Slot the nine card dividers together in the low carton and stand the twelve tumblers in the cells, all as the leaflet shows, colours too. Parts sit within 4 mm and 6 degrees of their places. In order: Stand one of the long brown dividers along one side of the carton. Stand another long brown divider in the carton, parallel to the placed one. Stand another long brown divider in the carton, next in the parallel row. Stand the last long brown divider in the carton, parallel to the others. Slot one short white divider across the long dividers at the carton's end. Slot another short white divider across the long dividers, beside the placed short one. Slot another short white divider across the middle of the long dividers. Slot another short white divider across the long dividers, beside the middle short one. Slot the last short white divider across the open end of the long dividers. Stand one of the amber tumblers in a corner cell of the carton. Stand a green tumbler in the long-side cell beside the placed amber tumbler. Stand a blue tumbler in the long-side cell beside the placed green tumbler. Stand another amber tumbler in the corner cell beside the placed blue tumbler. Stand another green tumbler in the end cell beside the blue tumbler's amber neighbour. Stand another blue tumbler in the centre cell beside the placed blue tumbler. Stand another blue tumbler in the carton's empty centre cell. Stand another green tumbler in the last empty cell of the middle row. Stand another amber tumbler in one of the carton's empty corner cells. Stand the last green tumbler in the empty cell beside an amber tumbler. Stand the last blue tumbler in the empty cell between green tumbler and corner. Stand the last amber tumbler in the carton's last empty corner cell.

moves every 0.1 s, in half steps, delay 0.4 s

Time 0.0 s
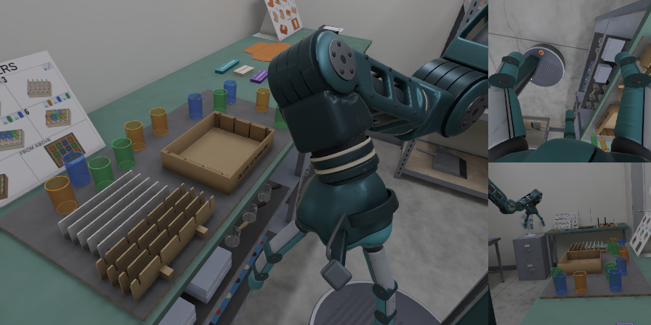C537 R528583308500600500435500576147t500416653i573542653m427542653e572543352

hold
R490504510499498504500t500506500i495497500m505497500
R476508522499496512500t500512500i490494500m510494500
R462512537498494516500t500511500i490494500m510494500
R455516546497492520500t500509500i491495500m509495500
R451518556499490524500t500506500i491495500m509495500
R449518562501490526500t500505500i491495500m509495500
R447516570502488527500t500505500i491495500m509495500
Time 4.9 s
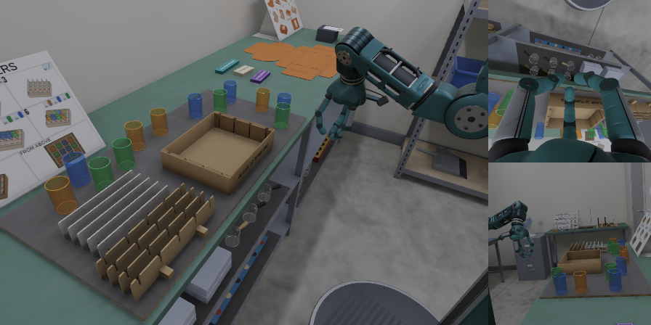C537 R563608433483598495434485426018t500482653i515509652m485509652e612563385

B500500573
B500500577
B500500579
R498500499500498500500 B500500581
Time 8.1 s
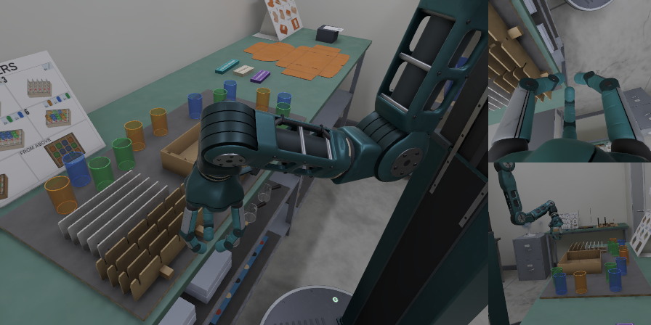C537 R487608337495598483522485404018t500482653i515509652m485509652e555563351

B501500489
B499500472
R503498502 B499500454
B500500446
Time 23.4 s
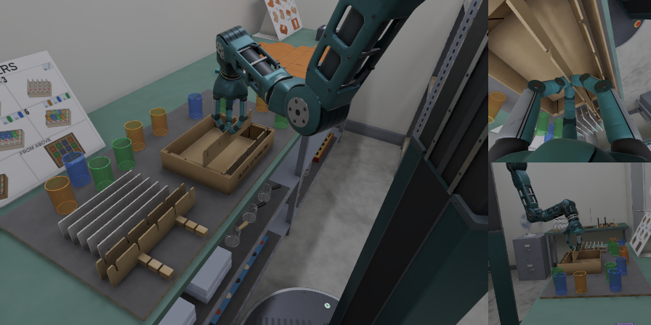C537 R494612438498599485504485401000t500493652i509505652m494504652e534560376

R500522500i484489490m515492490
Ri485489490m515492490
Ri485489490m515492490
Ri485489490m515492490
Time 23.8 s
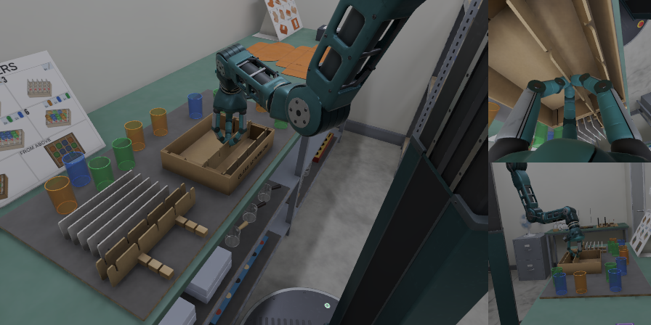C537 R494621438498599485504485401000t500493652i509505652m494504652e534560375

Ri484489490m515492490
Ri485489490m515492490
Ri485489490m515492490
Ri485488490m515492490
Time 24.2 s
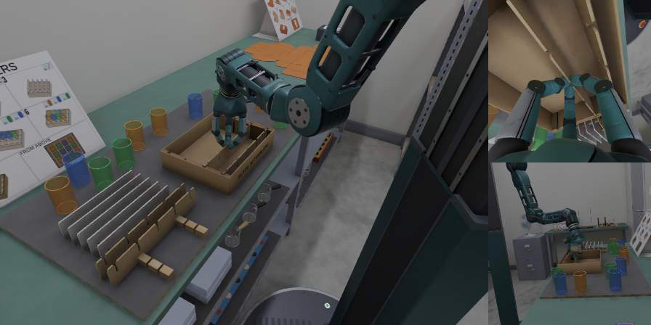C537 R494623438497599486504486401000t500493652i509505652m494504652e534560375

Rt500509495i488491493m512494493
Rt500503499i496497498m504498498
R500498500t500499500i501500500m499500500
Rt500499500m499501500
R500494500t500498499i501501499m499501499
R500480500t500498499i501501499m498501499
R500466500t500494500i504502499m494503500
R500452497t500493501i504503500m493504501
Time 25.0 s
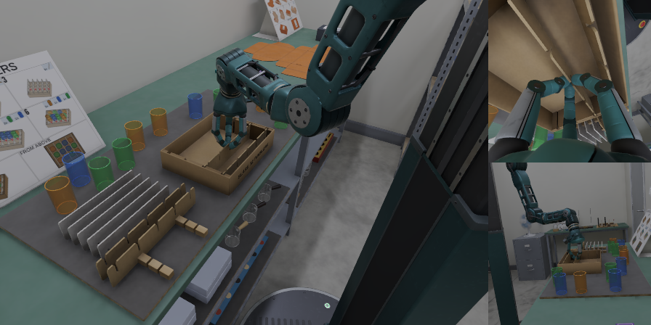C537 R494623438497599486504486401003t500492652i511506653m493504652e534560375

R497444490t500496501i503501500m496503501
R485452466t500496501m497502501
R472468441t500498500
R461484418499500502500
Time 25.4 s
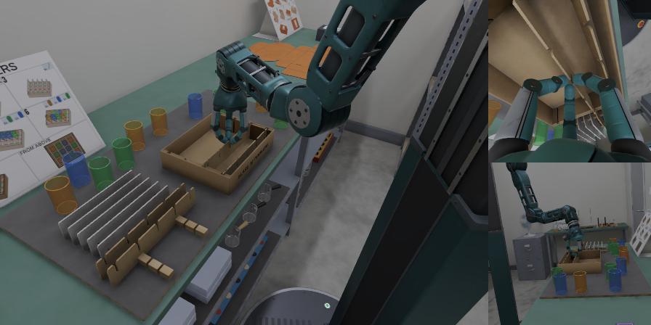C537 R494618438497599486504486401010t500487652i513508652m489506651e535560375

R456494405
R454500401
R456500402499502502500
R456500402498502503500
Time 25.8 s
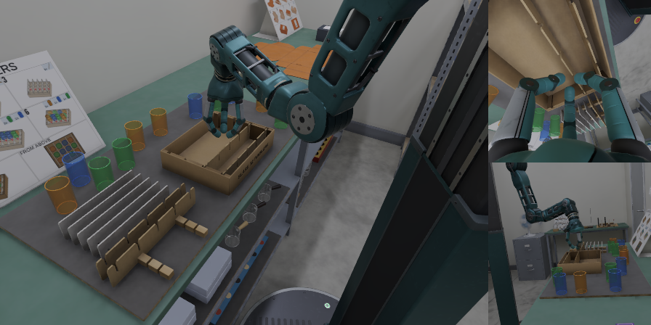C537 R491609431497599486504486401017t500483653i515509652m486508652e535561372

R455500404498500503500
R453502402498500503500
R453502402498500503500
R456500402498500503500
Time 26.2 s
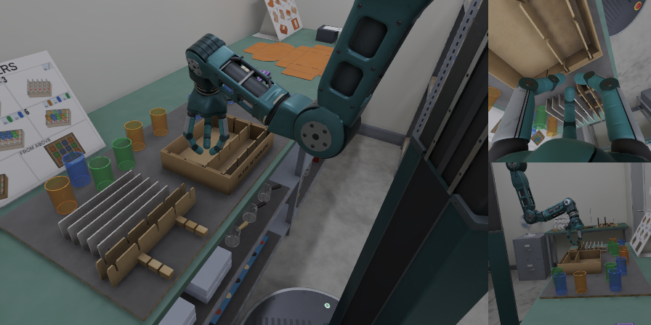C537 R481609410496599486503486401018t500483652i515509652m485508653e537563364

R455500404
R455504404499500502500
R457508408
R467520428498500503500
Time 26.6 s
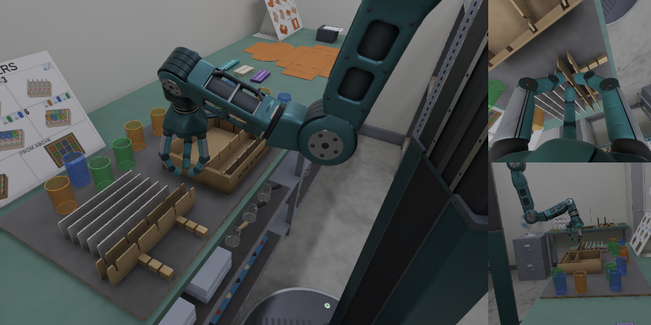C537 R470609386494599486503486401018t500482652i515509652m485508653e537563359

R476532452
R488536476
R498532493
R502520501
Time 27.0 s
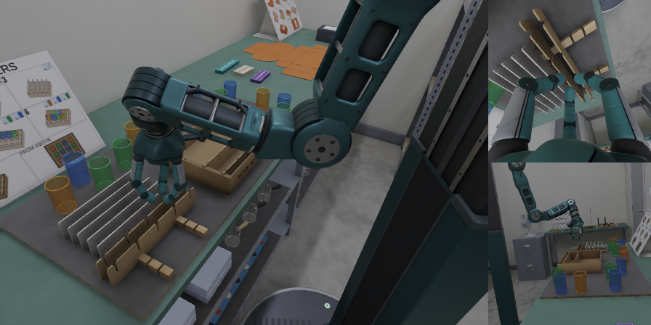C537 R462610368493599486503486401018t500482652i515509652m485508653e531562356

hold
hold
hold
hold
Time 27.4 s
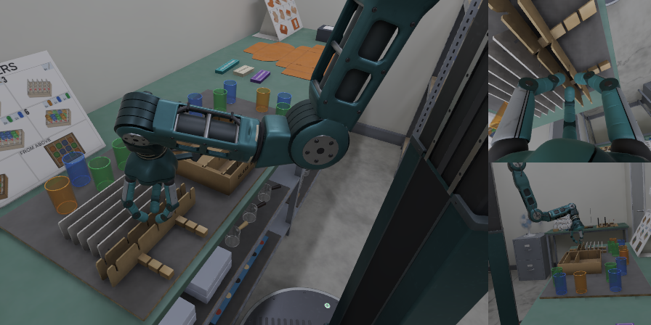C537 R459617362492599485504485401018t500482652i515509652m485508653e530562355

R500514500
R500528500
R500530500
R500524500t500502500i498499500m503498500
R499516502t500504500i496498500m505497500
R502510501t500504500
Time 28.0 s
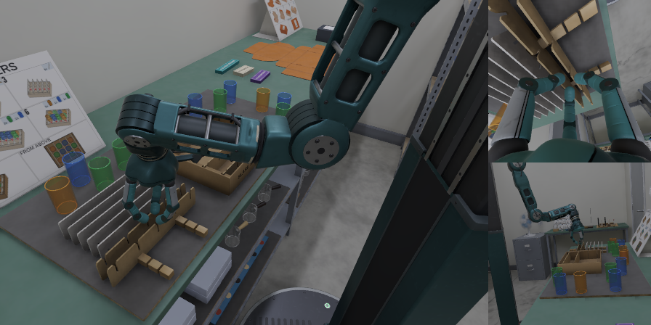C537 R459618362491598485504485401018t500483652i515509652m485508653e530562355

Rt500504500i496498500m505497500
Rt500504500i496498500m505497500
Rt500504500i496498500m505497500
Rt500504500i499500500m501499499
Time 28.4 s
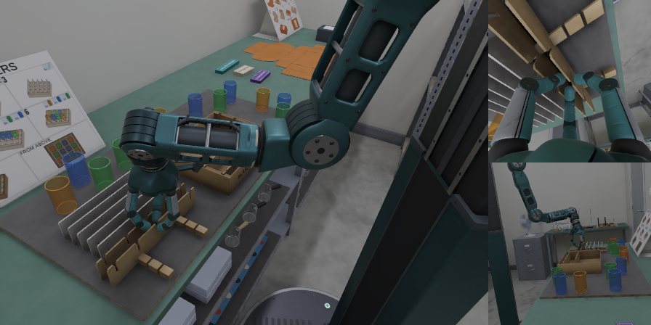C537 R459624362492598485504485401014t500484652i514508652m487507653e530562355

R500498500t500505500
R500484500t500505500
R500468500t500501500i497498499m503499499
R500452500t500504497i490494495m509495496
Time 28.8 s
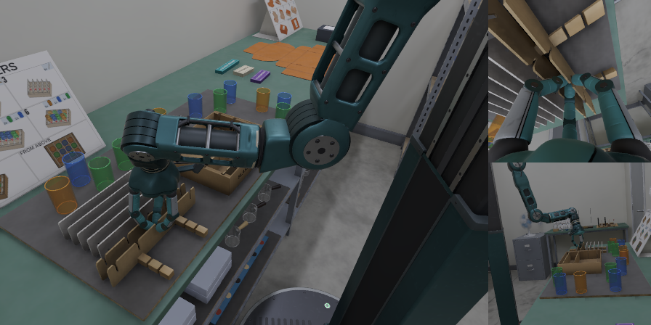C537 R459624362491598485504485401005t500489652i511506653m492505654e530562355

R500444503t500509494i484491491m515492492
R504446521t500512492i482490488m517490488
R511456546500500497500m516491489
R519470572t500512493i483490489m516491489
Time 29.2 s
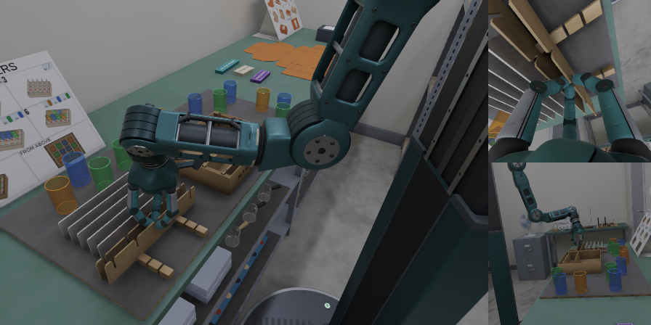C537 R459622362491598485504485401004t500492653i512507653m492505653e530562355

R523482590
R527490598501498498500
R529494602
R529498602501500498500
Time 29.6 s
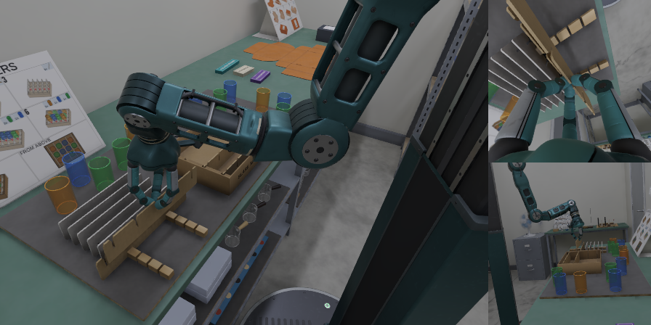C537 R460610367492599485503485401000t500493651i509505652m494503652e530562356

R527498600501500498500
R525500601
R526500602501500498500
R529500602502500497500
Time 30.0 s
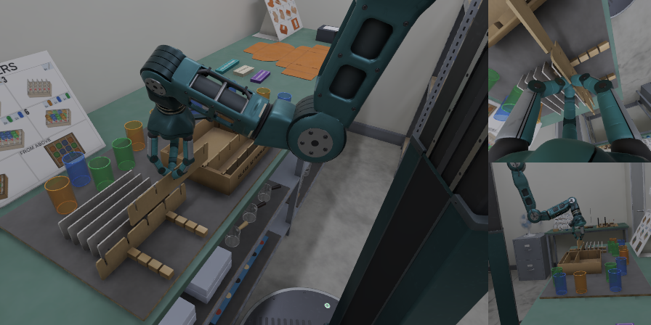C537 R466607387493599484504485401000t500493651i509505652m494503652e532562360

R527498600
R527500600501500498500
R526500599
R525500591
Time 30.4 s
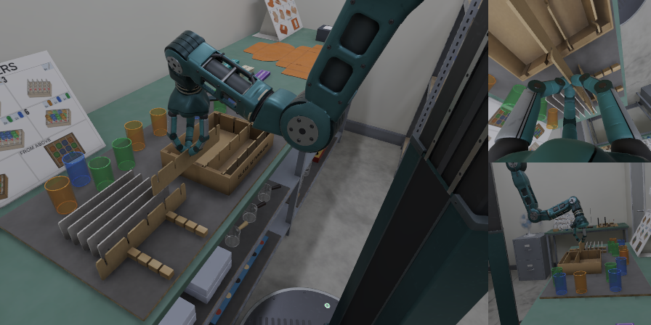C537 R471607409494599484504484401000t500493651i509505652m494503652e530561367

R521498578
R517498558
R511498538
R504500518
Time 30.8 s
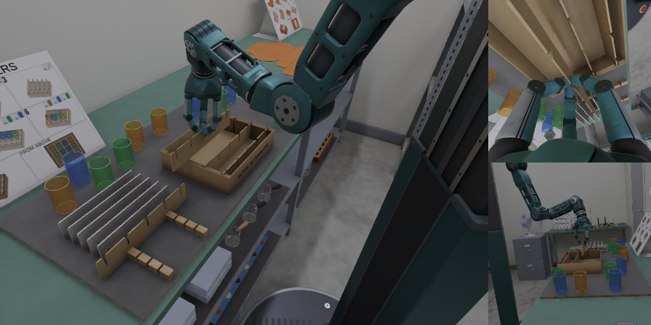C537 R477607431496599484504484401000t500493651i509505652m494503652e527558377

R500500503501500498500
hold
hold
R500500500
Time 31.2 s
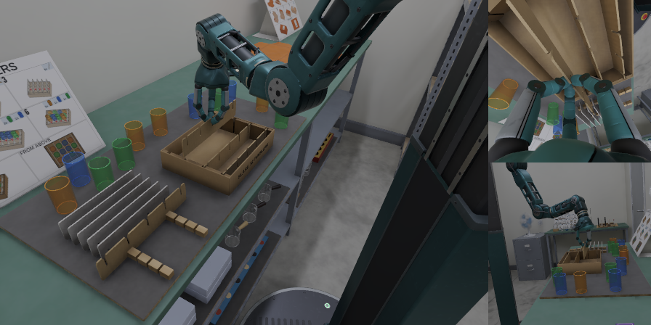C537 R481607444496599484504484401000t500493651i509505652m494503652e525555385

hold
hold
R502510501497498500500
R502518501493498500500
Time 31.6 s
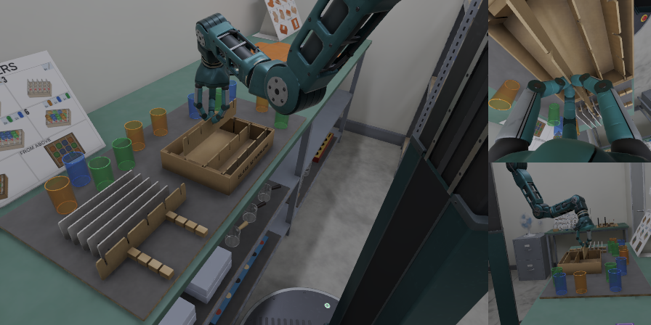C537 R481607445496599485504485401000t500493651i509505652m494503652e525555385

R500522503i484490490
R500524503i484490490m517491490
R500530500i484490490m517491490
R501534498i483490489m517491489
R501538498m517491489
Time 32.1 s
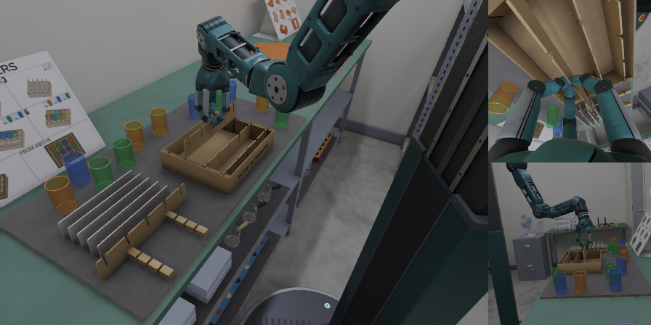C537 R481609445497598482505482402000t500493651i509505652m494503652e525555386

R500540500m517491489
R499536502m517491489
R499530502m517491489
R500518500i484490490m517491489
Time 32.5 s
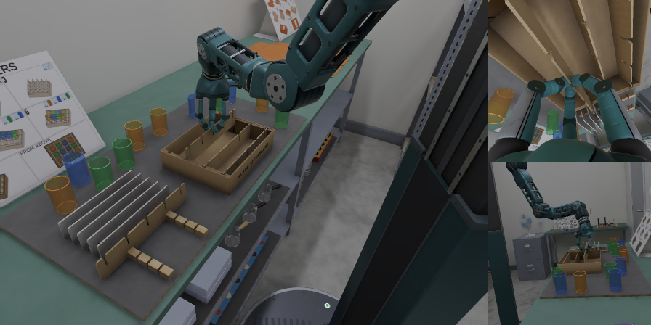C537 R481616445497598481505482402000t500493651i509505652m494503652e525555386

Ri484490490m517491489
Ri484490490
Ri484490490
Ri484490490
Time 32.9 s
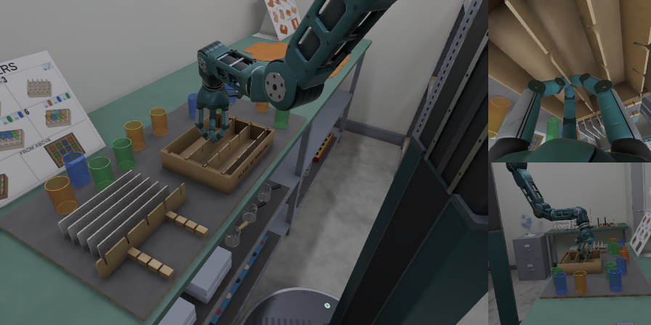C537 R481624445497598481505481402000t500493651i509505652m494503652e524554387

Ri484490490
Ri484490490
Ri484490490
Rt500509496i488492493m513493492
Rt500503499i496497498m504497498
R500498500t500499500i501500500m499500500
Rm499501500
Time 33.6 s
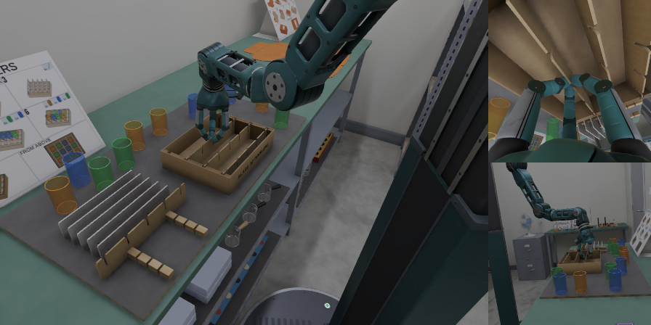C537 R481624445497598482505482402000t500493651i510505652m494503652e524554387

R500494500t500498499i501501499m499501499
R500480500t500498499i501501499m498501499
R500466500t500494500i504502499m494504500
R500450497t500494501i505503500m492505500
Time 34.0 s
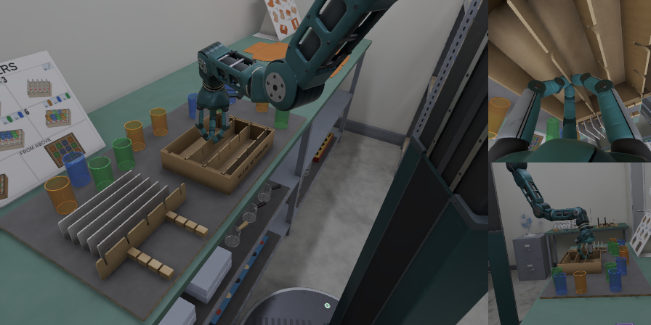C537 R482623445497598482505482402003t500492652i511507653m493504653e524554387

R497440490t500496501i502501500m495503500
R488450466t500496500i502501500m496502500
R477468438500500500500t500497500i499500500
R467486413
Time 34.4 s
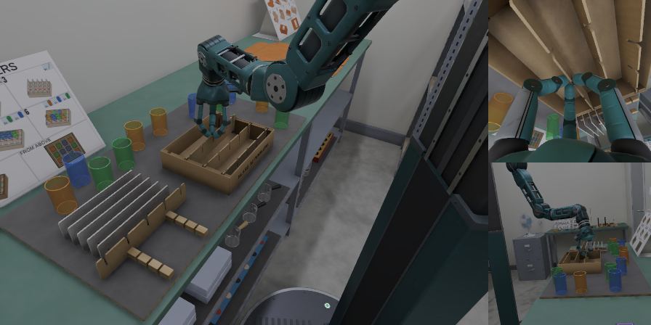C537 R482618445497598482505482402010t500487652i514508652m489506652e525555386

R464494401
R463498395500500503500
R462500397
R464502398
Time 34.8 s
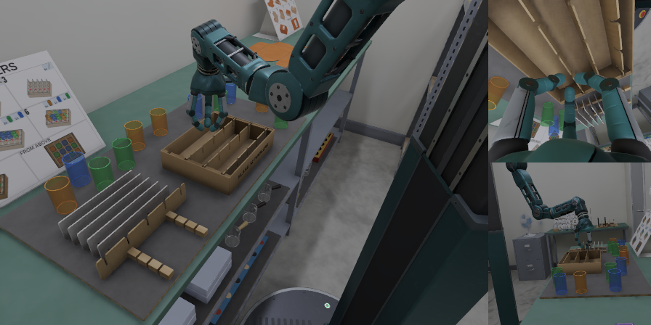C537 R479609438496598482505482402018t500483652i516509652m485509652e526557382

R464502398499502502500
R462502397500502503500
R462500397
R465500396499500502500
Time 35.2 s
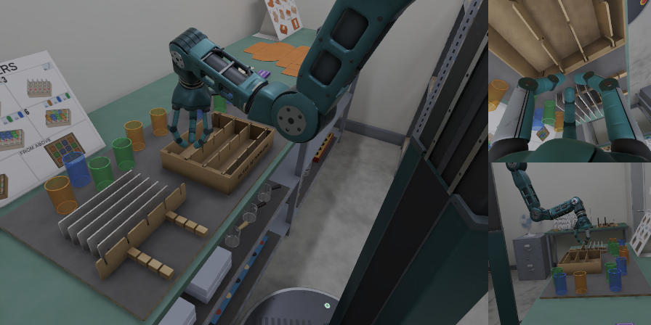C537 R470609413495599484505484401019t500482652i515509652m484509652e528560370

R464500398499500502500
R463502400
R465508404499502502500
R473522422
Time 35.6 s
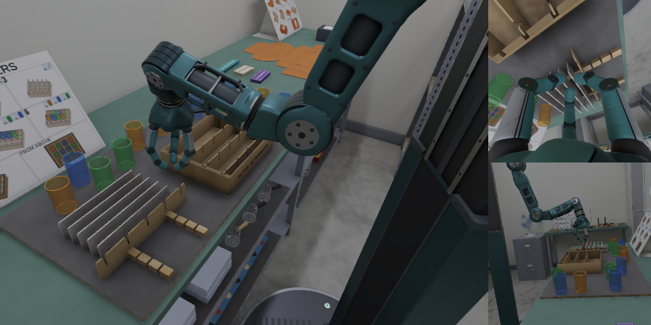C537 R462609391493599484504485401019t500482652i515509652m484509652e528561363

R480532447500500500500
R489536474
R498532493
R502520501499500502500
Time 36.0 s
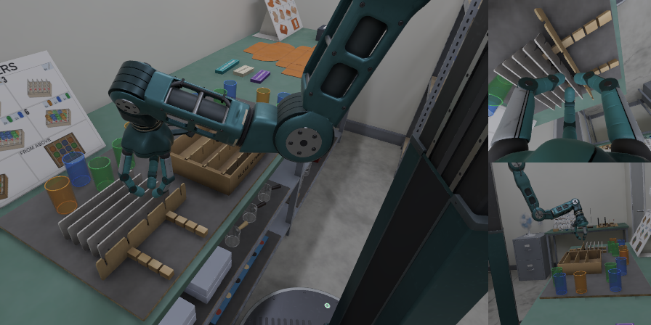C537 R455610370492599485503485401019t500482652i515509652m484509652e525561358

hold
R500500500
hold
hold
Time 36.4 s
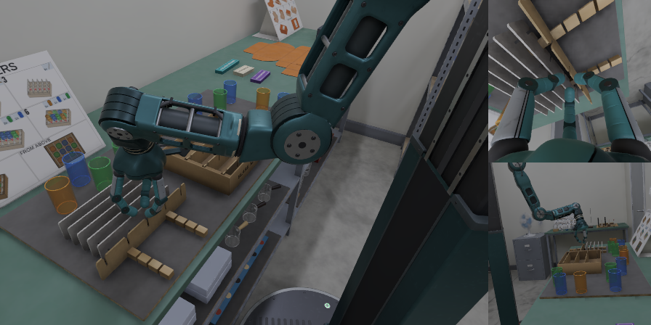C537 R453617365493599485504485401019t500482652i515509652m484509652e523560356

R500514500
R502528501
R502530501
R500522500t500502500i498499500m502499500
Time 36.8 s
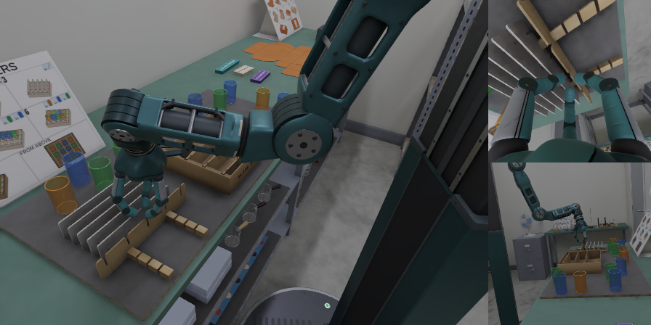C537 R453618365492599485504485401019t500482652i515509652m484509652e524560356

R500516500t500504500i496498500m504498500
R500510500t500504500i496498500
Rt500504500i496497500m504498500
Rt500504500i496497500m504498500
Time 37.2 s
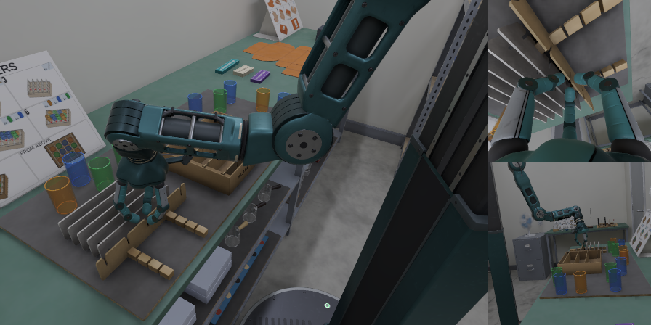C537 R453623365492599485504485401018t500482652i515509652m484509652e524560356

R500500500t500504500i496497500m504498500
Rt500504500i499500500m504498500
R500498500t500499500m505497500
R500484500m505497500
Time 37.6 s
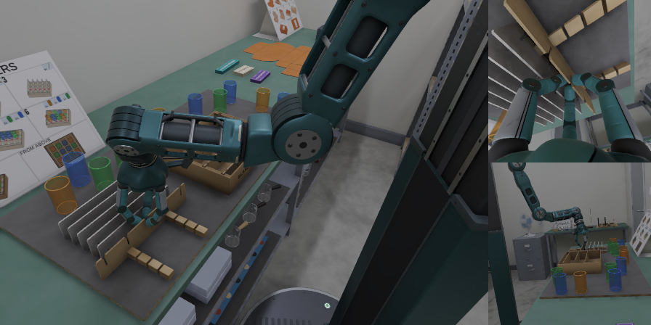C537 R453624365492599485504485401009t500487652i511506653m488507652e524560356

R500468500t500501500i497499499
R500452500t500507497i491495495m507496495
R500444503t500512495i485491491m512493491
R503448522t500513493i481489488m516491488
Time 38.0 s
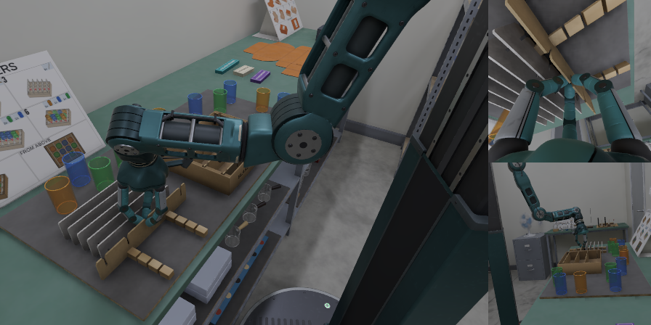C537 R453624365492599485504485401005t500489653i511506654m492505653e524560356

R508460546
R514472575498500499500
R517482595500498497500
R519490604500498497500
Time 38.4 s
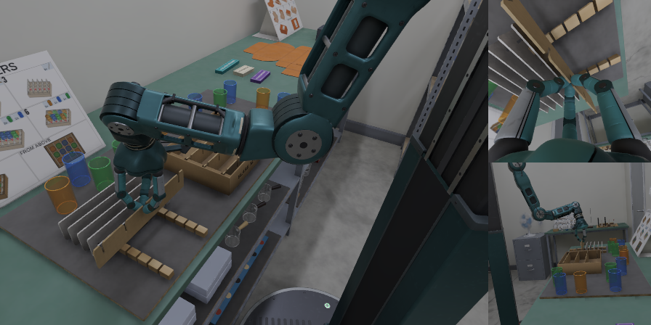C537 R453613366492599485504485401001t500492651i510506653m494503652e524560356

R519494604
R519496604500500497500
R519498604
R518500606
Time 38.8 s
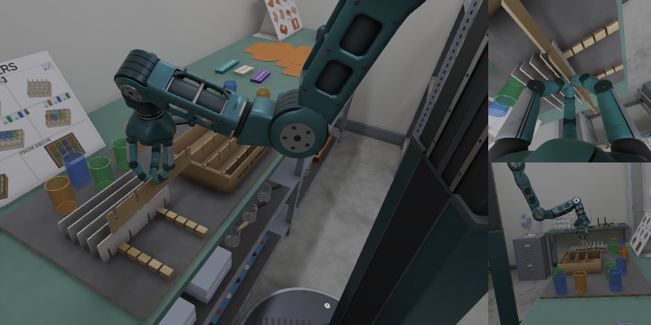C537 R456608383493599484504485401000t500492651i509505653m494503652e524560360

R518500606501498498500
R521498606
R519498604501500498500
R519500604501500498500
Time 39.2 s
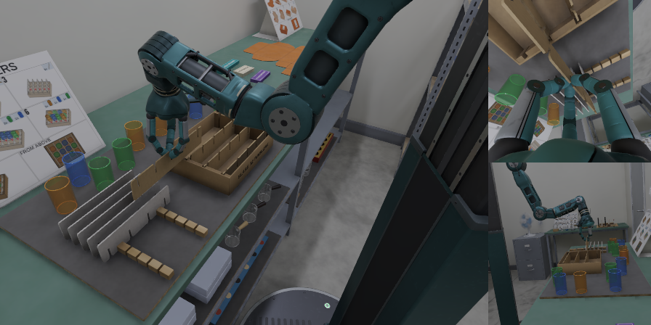C537 R460607405495598483504483401000t500492651i509505653m494503652e522559368

R518500603
R518498596501500498500
R516498582
R512498561
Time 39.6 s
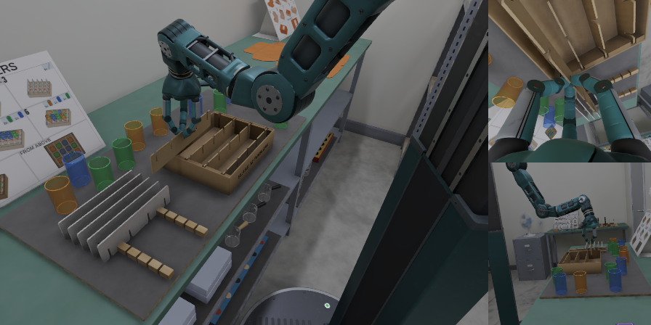C537 R464607428496598483505483402000t500492651i509505653m494503652e519555378

R507498540
R503498520
hold
hold
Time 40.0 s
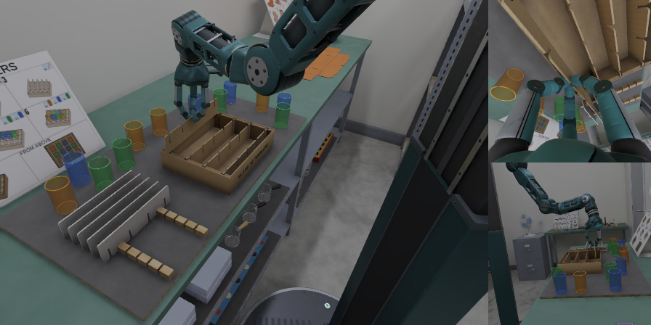C537 R468607446497598482505483402000t500492651i509505653m494503652e515549391

hold
hold
R500510500498504499500
R501520498498508496500
